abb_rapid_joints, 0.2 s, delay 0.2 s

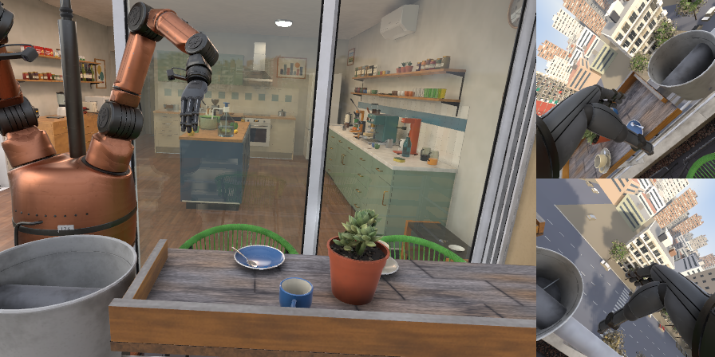R joints -41 44 -5 67 -41 55 51, 562 106 322, 0 0 -100, 100 0 0, 81, tips 13 -10 103, 18 89 104, 3 90 105, -11 90 102. L joints 44 -12 -5 112 22 43 -67, 310 458 302, 0 0 -100, -100 0 0, 81, tips 13 10 103, 18 -89 104, 3 -89 105, -11 -90 102. Torso joints 405. Camera 1214 643 408, -97 2 -25, 1 100 5
T_ROB_R: MoveAbsJ [-40.8,44.2,-5.3,67.2,-40.7,54.5,51.1], vmax, fine, tool0;
T_ROB_R: g_MoveTo 80.6;
T_ROB_R: Set_thumb [12.5,-10.3,103.3];
T_ROB_R: Set_index [17.8,89.0,104.3];
T_ROB_R: Set_middle [3.3,89.6,105.3];
T_ROB_R: Set_ring [-10.6,89.9,102.2];
T_ROB_L: MoveAbsJ [43.9,-11.9,-4.7,111.9,21.9,43.3,-66.7], vmax, fine, tool0;
T_ROB_L: g_MoveTo 80.6;
T_ROB_L: Set_thumb [12.6,10.3,103.3];
T_ROB_L: Set_index [17.8,-89.0,104.3];
T_ROB_L: Set_middle [3.4,-89.5,105.3];
T_ROB_L: Set_ring [-10.6,-90.1,102.1];
Set_torso [404.5];

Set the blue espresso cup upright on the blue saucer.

T_ROB_R: MoveAbsJ [-40.8,44.3,-5.4,67.4,-40.7,54.4,51.2], vmax, fine, tool0;
T_ROB_L: MoveAbsJ [43.8,-11.9,-4.8,112.1,22.0,43.2,-66.8], vmax, fine, tool0;
Set_torso [361.2];
